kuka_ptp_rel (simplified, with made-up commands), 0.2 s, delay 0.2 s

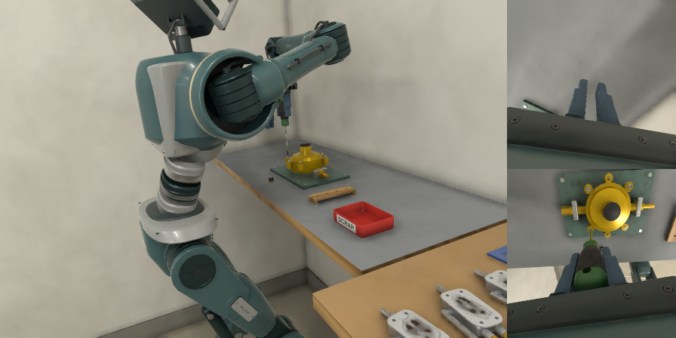R joints 106 -8 -89 78 -74 93 -97, 374 131 216, -1 -2 -100, 7 -100 2, 32. L joints 92 68 -90 94 91 -92 131, 463 401 130, 0 0 -100, 96 27 0, 15. Torso joints 399. Base. Camera -234 -866 380, 41 87 -29, 88 -45 -11

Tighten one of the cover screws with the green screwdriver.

R: PTP_REL {A1 -0.95, A2 -0.01, A3 0.40, A4 0.30, A5 -1.32, A6 0.27, A7 -12.44}
R: GRIP(0.0)
